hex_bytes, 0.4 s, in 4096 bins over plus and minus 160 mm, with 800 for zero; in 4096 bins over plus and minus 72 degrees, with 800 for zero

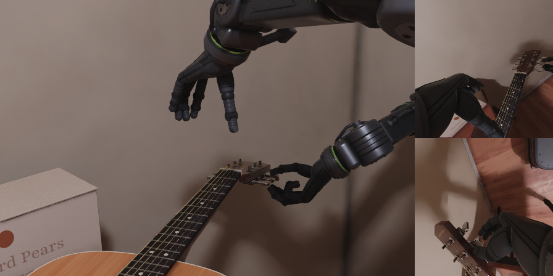R 123 423 997, -94 0 35, -3 100 -9, 21, tips 13 23 104, 20 56 105, 5 56 105, -8 35 52, -19 33 48. L 0 229 782, 0 100 0, 64 0 -77, 81, tips 13 10 103, 18 -89 104, 3 -90 105, -11 -90 102, -24 -88 86. Camera 1224, -1 31 95, 100 3 0

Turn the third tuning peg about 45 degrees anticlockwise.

87A8127097FB800973BE57FF80380C800800800800800800801802820800800800800800800800800800000800800800800800800800800800800800800800800800
